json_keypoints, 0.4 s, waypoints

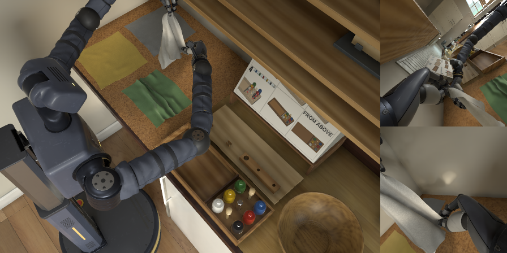R 639 219 142, -25 82 -52, 96 29 0, 0, tips 15 40 125, 23 50 126, 8 50 126, -10 43 56, -22 42 51. L 611 279 312, 7 -41 -91, -15 90 -42, 0, tips 19 -51 120, 28 -57 126, 6 -49 123, -10 -43 56, -22 -42 51. Base. Camera 67 -691 1332, 27 42 -87, 84 -55 0
{"right": {"points": [668.6, 121.3, 205.2, 629.6, 216.4, 142.4, 648.7, 222.2, 142.4], "thumb": [14.8, 39.6, 125.2], "index": [23.4, 50.0, 125.6], "middle": [8.4, 50.1, 126.2], "ring": [-10.5, 42.9, 55.8], "little": [-22.0, 42.1, 51.1]}, "left": {"points": [602.4, 328.8, 421.3, 609.4, 288.3, 308.1, 612.3, 270.3, 316.5], "thumb": [19.0, -51.5, 120.3], "index": [28.2, -57.3, 126.3], "middle": [6.1, -49.0, 123.1], "ring": [-9.8, -42.7, 56.0], "little": [-22.2, -41.7, 50.5]}, "base": [0.0, 0.0, 0.000]}

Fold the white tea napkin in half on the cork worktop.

{"right": {"points": [666.1, 100.9, 231.8, 630.9, 182.4, 150.5, 650.0, 188.2, 150.4], "thumb": [17.8, 63.5, 115.5], "index": [20.0, 37.8, 120.3], "middle": [5.5, 38.9, 119.9], "ring": [-10.6, 42.6, 55.8], "little": [-21.4, 41.5, 51.3]}, "left": {"points": [600.2, 328.1, 412.9, 609.3, 289.9, 299.1, 613.6, 272.1, 307.1], "thumb": [19.2, -73.3, 107.3], "index": [20.0, -37.7, 117.8], "middle": [4.8, -38.3, 116.7], "ring": [-10.0, -42.0, 56.4], "little": [-22.0, -41.7, 50.4]}, "base": [0.1, 0.0, 0.000]}
